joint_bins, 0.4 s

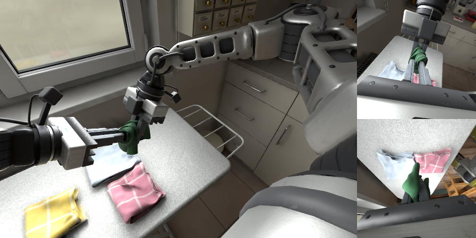R joints 98 54 -109 106 -61 56 -59, 416 -135 1008, -7 53 -85, -99 -16 -2, 11. L joints 110 21 -127 110 36 3 63, 410 -94 1050, 12 -84 -53, -99 -15 2, 13. Torso joints 475. Base. Head -37 43. Camera 106 -50 1353, 58 -44 -68, -60 -80 0

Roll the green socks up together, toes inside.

128 128 128 128 128 128 128 14 137 134 123 134 129 133 129 30 128 128 128 128 128 128
